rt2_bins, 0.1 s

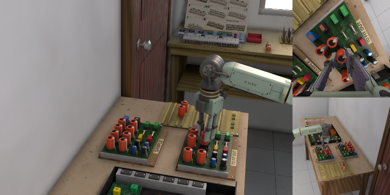R 801 -80 81, 0 -1 -100, -25 97 -1, 26. Base. Camera 1544 939 809, -40 -81 -43, -90 44 3

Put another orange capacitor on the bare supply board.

0 127 128 123 128 128 128 255 128 128 128
